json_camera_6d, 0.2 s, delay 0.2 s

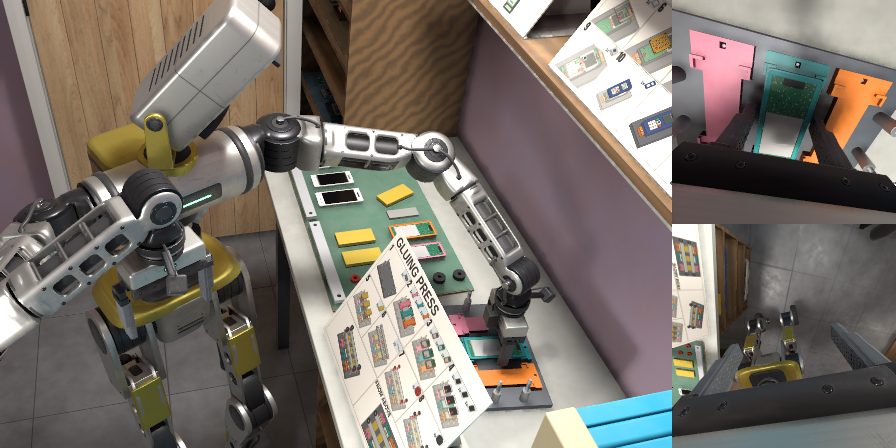R -241 124 1040, -5 75 66, -78 38 -49, 110. L 343 258 1521, -5 76 65, 10 65 -75, 67. Base. Camera 1211, 5 -75 -66
{"right": {"position": [-0.241, 0.124, 1.040], "rotation": [0.621, 0.542, -0.566, -0.782, 0.381, -0.494], "gripper": 0.110}, "left": {"position": [0.343, 0.258, 1.521], "rotation": [0.994, -0.029, 0.110, 0.102, 0.652, -0.751], "gripper": 0.067}, "base": [0.000, 0.000, 0.000]}

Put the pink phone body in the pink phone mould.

{"right": {"position": [-0.241, 0.124, 1.040], "rotation": [0.621, 0.542, -0.566, -0.782, 0.381, -0.494], "gripper": 0.110}, "left": {"position": [0.343, 0.250, 1.513], "rotation": [0.994, -0.028, 0.110, 0.101, 0.652, -0.751], "gripper": 0.072}, "base": [0.000, 0.000, 0.000]}
